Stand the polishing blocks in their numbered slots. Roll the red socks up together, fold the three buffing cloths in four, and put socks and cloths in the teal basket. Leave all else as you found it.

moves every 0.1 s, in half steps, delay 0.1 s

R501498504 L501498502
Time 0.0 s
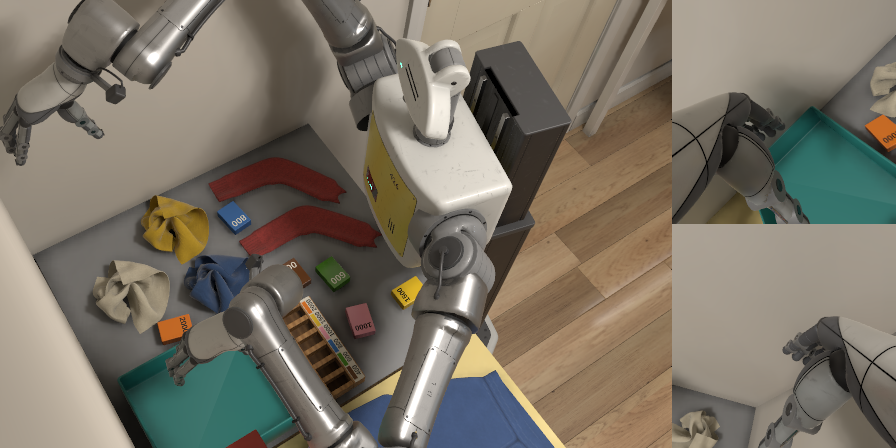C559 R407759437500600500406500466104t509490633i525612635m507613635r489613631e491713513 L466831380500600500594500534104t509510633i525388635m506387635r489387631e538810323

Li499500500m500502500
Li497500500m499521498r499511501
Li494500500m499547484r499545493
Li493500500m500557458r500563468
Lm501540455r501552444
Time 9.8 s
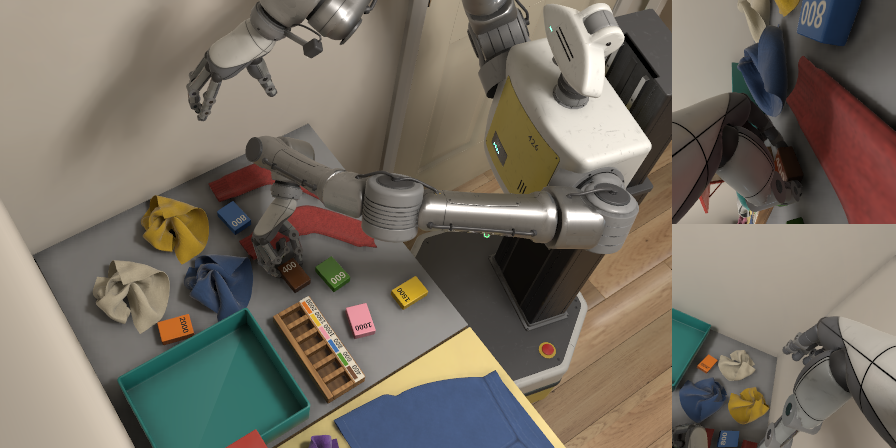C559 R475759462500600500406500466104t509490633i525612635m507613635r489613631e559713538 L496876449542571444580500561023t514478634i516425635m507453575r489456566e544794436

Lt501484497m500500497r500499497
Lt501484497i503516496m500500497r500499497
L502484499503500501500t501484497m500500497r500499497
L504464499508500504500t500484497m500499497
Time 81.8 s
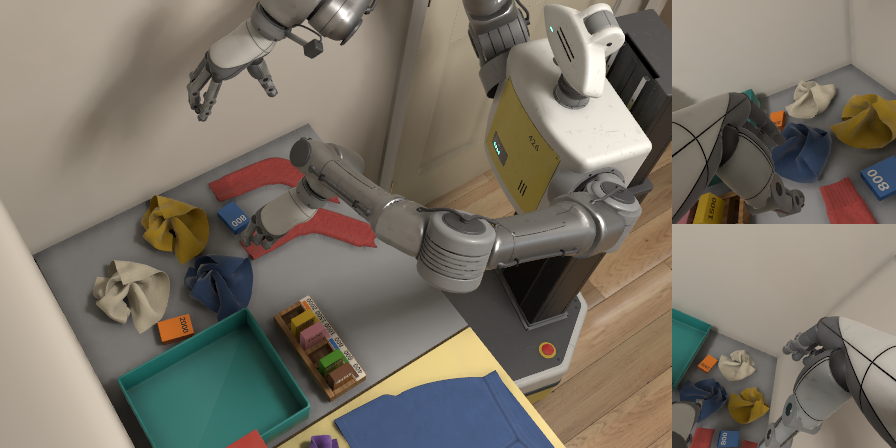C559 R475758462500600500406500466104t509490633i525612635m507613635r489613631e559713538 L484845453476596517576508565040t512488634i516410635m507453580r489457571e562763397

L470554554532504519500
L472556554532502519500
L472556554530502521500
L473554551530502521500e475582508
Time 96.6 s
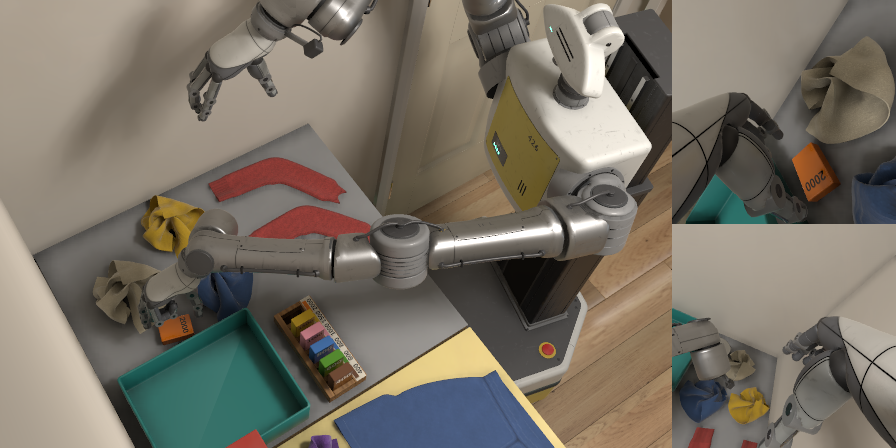C559 R475758462500600500406500466104t509490633i525612635m507613635r489613631e559712538 L441862413508597476595500531056t511499634i516400635m506453580r489457571e546797416

L505508503
L504510501
L504510501
L504510501
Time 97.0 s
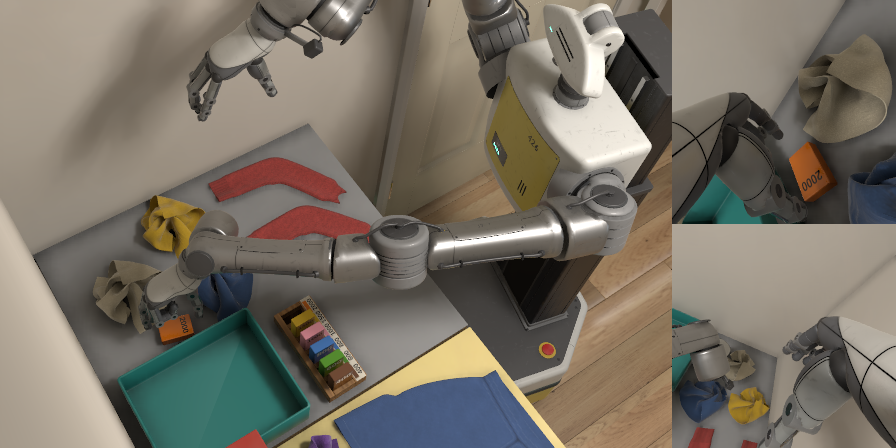C559 R475758462500600500406500466104t509490633i525612635m507613635r489613631e559713538 L441864413508597476595500531056t511499634i516400635m506453580r489457571e546798416

L504510501
L504510501
L504510501
L504510501
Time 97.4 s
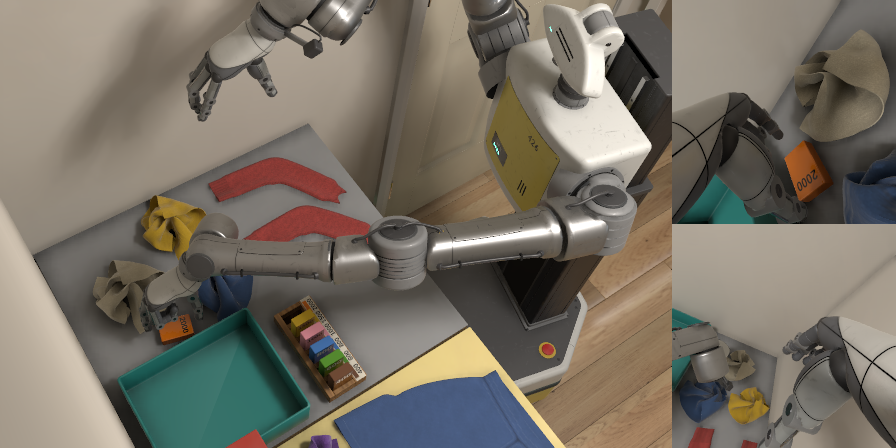C559 R475758462500600500406500466104t509490633i525612635m507613635r489613631e559712538 L441867413508597476595500531056t511499634i516400635m506453580r489457571e546800417

L504510501
L505510503
L503508503
L503508503
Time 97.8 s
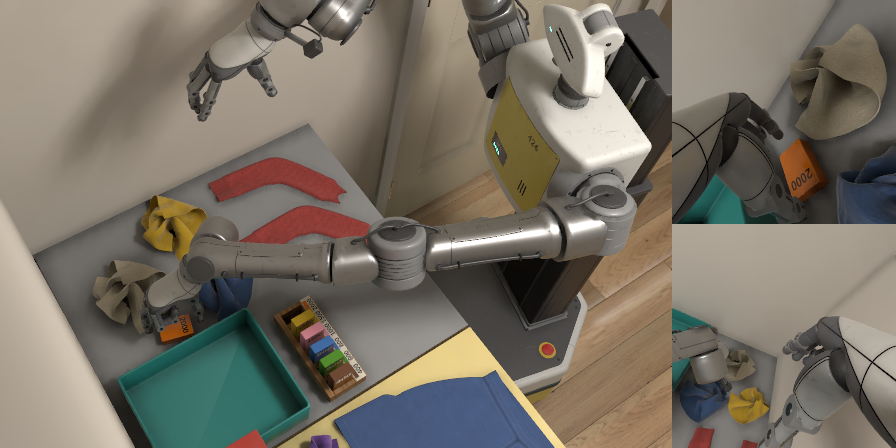C559 R475758462500600500406500466104t509490633i525612635m507613635r489613631e559712538 L441869413508597476595500531056t511499634i516400635m506453580r489457571e546801417

L504508501501498502500
L504510501
L504510501
L505510503
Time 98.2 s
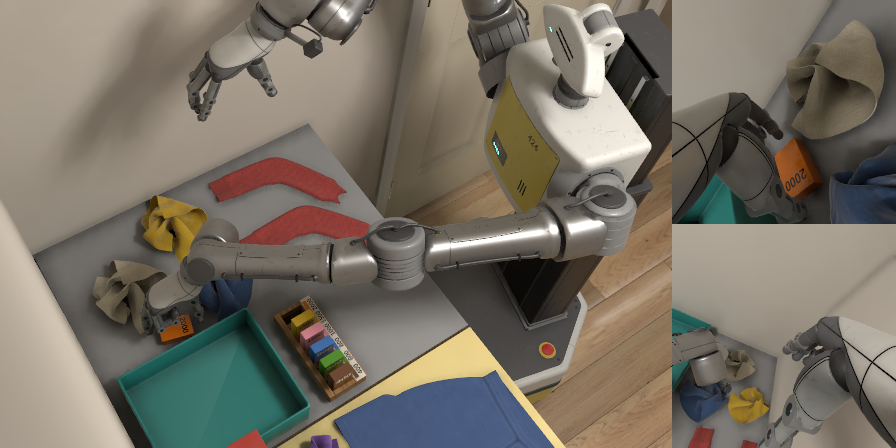C559 R475758462500600500406500466104t509490633i525612635m507613635r489613631e559712538 L441871413508597476595500532056t511499634i516400635m506453580r489457571e545803418

L504510501
L504510501
L504510501
hold
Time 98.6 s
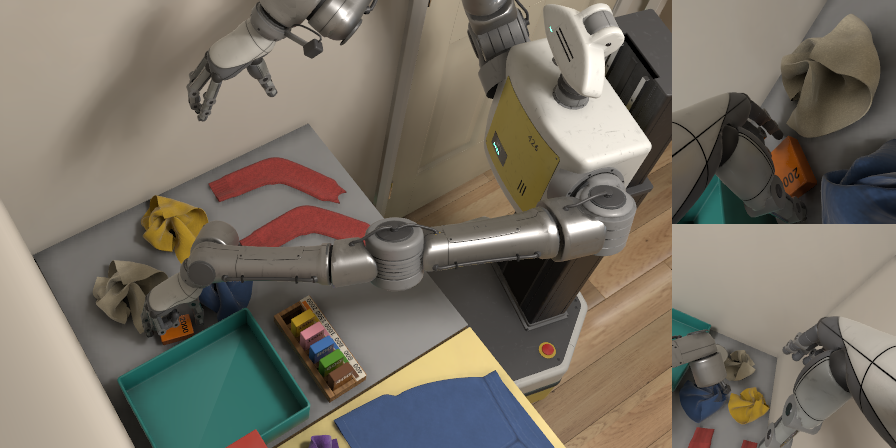C559 R475758462500600500406500466104t509490633i525612635m507613635r489613631e559713538 L441874413508597476595500532056t511499634i516400635m506453580r489457571e545805419

hold
hold
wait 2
L509496501
hold
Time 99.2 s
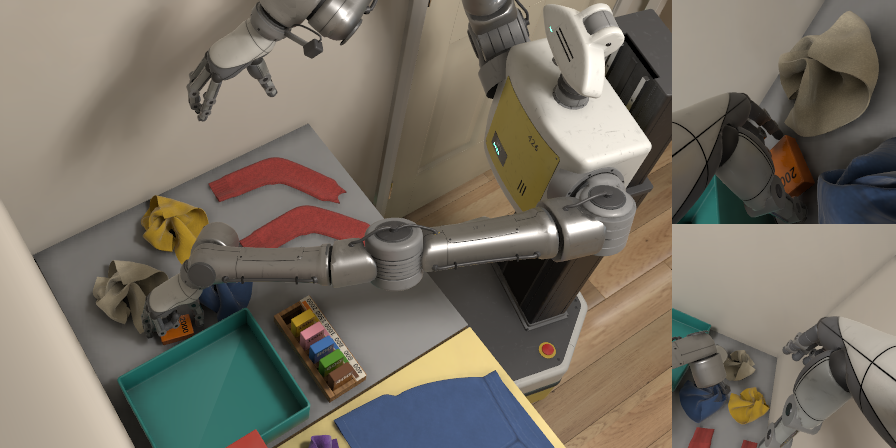C559 R475758462500600500406500466104t509490633i525612635m507613635r489613631e559712538 L441875413508597476595500532056t511499634i516400635m506453580r489457571e545806419

hold
hold
Lt500499500i500501500
Lt501496500i500505500
Lt501492500i500508500
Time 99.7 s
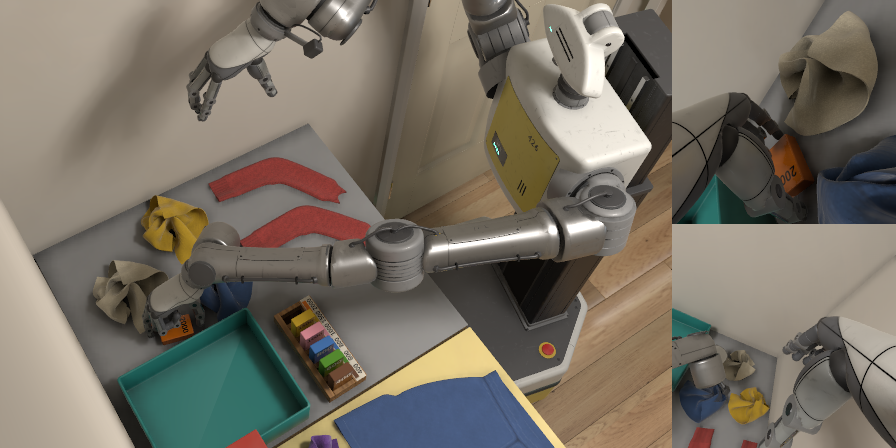C559 R475758462500600500406500466104t509490633i525612635m507613635r489613631e559713538 L441875413508597476595500532055t511498634i516401635m506453580r489457571e545805418

Lt502490500i500510500
Lt502489500i500510500
Lt501496500i500505500
Lt500499500i500502500
